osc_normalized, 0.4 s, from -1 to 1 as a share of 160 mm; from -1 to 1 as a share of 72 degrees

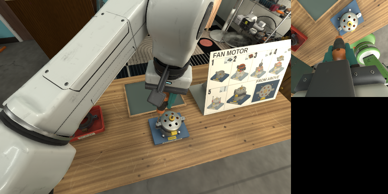R 693 93 266, -2 2 -100, -38 -92 -1, 31. Base. Head -12 56. Camera 512 181 575, 55 -11 -83, -20 -98 0

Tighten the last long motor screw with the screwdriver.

[0.004, -0.021, -0.002, 0.001, -0.001, 0.678, 1.00, 0.000, 0.000, 0.000, 0.000, 0.000]
